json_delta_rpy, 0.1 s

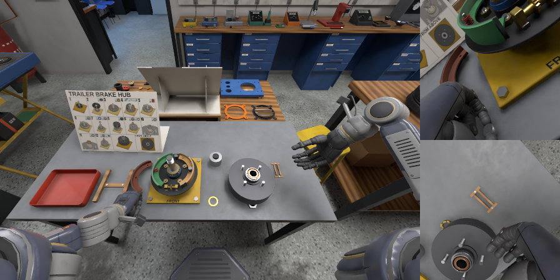R 430 -299 226, -5 90 -43, 8 -43 -90, 64, tips 15 8 124, 21 86 126, 4 86 125, -12 86 122, -28 89 109. L 316 289 -1, 0 0 -100, -100 0 0, 4, tips 18 -33 106, 18 -60 107, 6 -44 65, -10 -40 59, -21 -40 53. Base. Head 0 50. Camera 109 0 678, 64 0 -77, 0 -100 0

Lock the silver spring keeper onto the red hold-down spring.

{"right": {"grip": 0.67}, "left": {"position": {"x": -0.9, "y": 0.1, "z": 5.8}, "grip": 0.00, "middle": {"middle_x": 0.0, "middle_y": -1.0, "middle_z": -1.0}, "little": {"little_x": -0.3, "little_y": -0.5, "little_z": -1.3}}}
